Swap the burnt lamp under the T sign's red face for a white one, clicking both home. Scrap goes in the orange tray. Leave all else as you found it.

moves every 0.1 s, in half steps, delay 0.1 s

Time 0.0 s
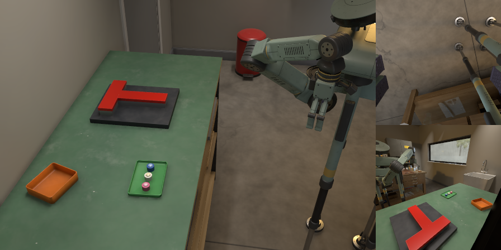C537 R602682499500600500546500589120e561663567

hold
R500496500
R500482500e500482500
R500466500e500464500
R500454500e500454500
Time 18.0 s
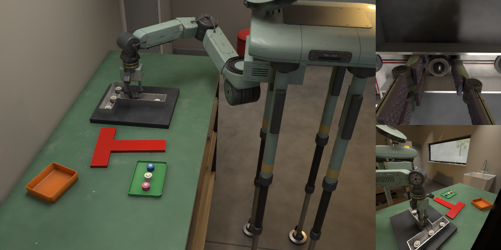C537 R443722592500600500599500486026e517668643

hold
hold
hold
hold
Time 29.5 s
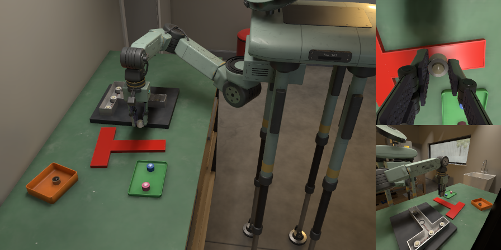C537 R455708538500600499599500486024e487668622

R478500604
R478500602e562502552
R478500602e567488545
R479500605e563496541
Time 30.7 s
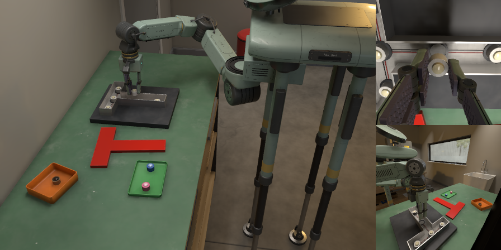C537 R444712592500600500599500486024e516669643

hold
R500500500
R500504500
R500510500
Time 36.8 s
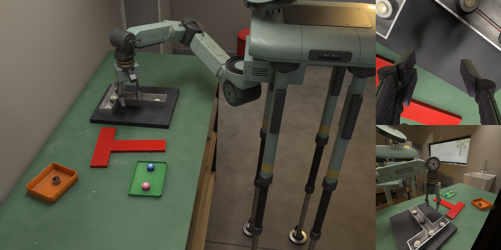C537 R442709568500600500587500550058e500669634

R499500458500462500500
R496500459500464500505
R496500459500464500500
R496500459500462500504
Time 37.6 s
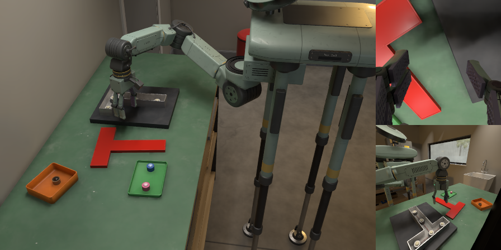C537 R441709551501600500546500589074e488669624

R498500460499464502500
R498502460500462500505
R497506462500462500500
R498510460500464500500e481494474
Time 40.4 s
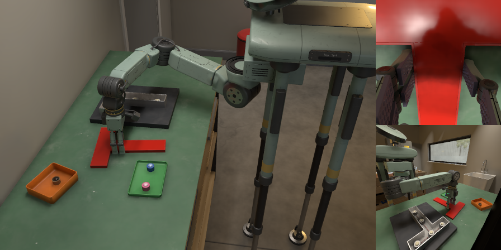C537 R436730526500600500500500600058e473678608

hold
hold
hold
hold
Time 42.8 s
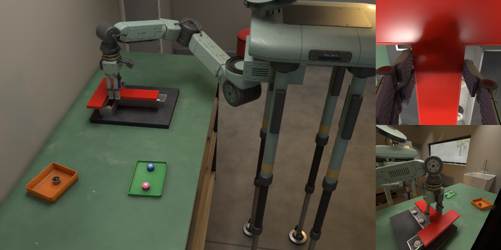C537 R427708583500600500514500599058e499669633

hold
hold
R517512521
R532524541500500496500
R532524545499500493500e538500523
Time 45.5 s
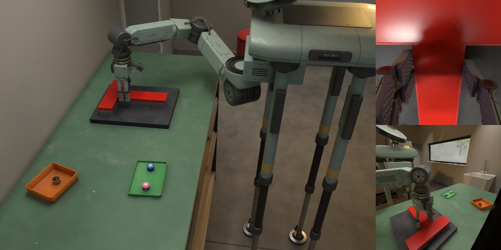C537 R435718593500600500514500599058e511671641

R500536500
R500538500
R500534500
R500522500
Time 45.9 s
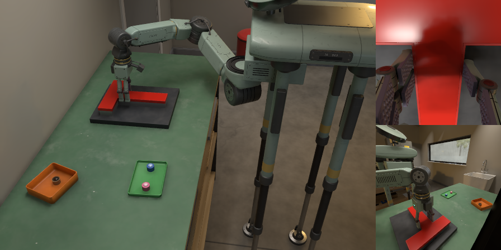C537 R435718593499600500514500599058e510671641

R500512500
R501508498
hold
hold
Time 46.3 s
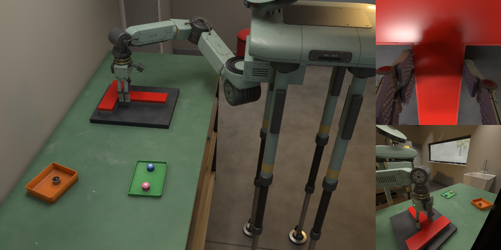C537 R435718593499600500514500599058e511671641

R500502500
R500498500
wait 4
R501500498498500499522
hold
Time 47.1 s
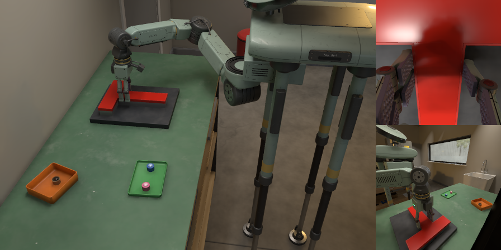C537 R435718593499600500514500599059e511671641

hold
hold
hold
hold
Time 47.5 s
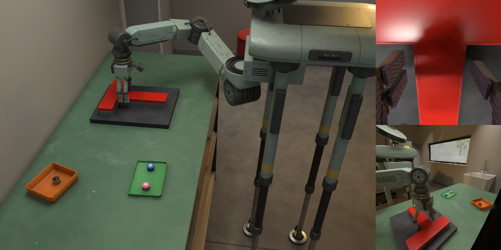C537 R435718593500600500514501599080e511671641

R500494500500500500511
R500466500
R504434500500500500519
R520422496
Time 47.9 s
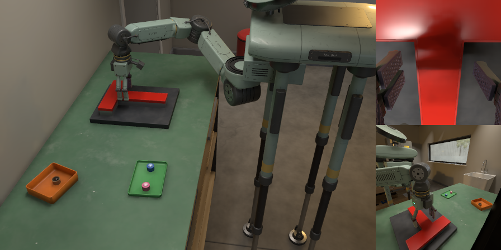C537 R435711593500600499514501599094e511667640

R538430489
R565450483
R587470477
R598482476e564484518
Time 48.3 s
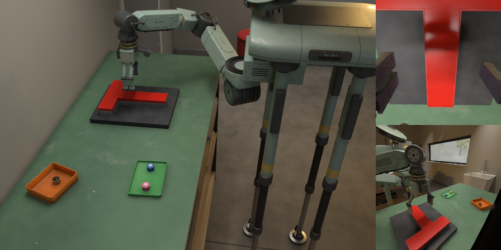C537 R448699589499600500514500599100e519662641

R595488474
R578492478
R558494484
R532498492
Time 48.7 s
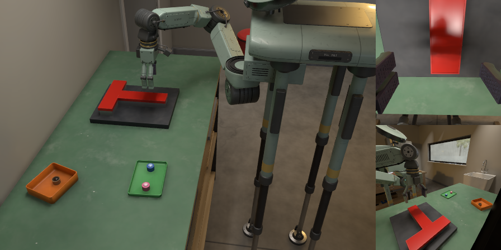C537 R465697585499600500514500599100e530660644

hold
hold
R500500500
hold
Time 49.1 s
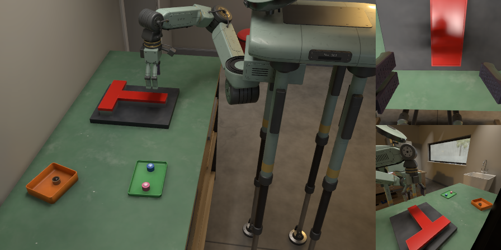C537 R467697585500600500514501599100e530660644

R500500500
hold
hold
hold
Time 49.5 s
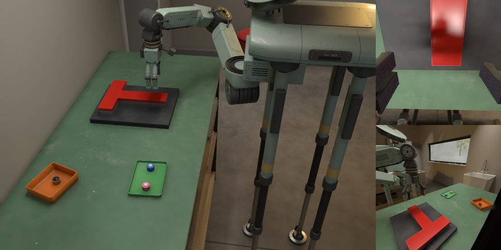C537 R467697585500600499514501599100e530660644

hold
hold
hold
hold
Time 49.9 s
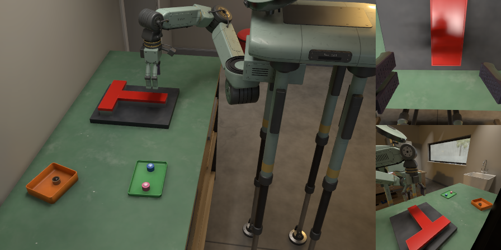C537 R467697585500600499514501599100e530660644

done
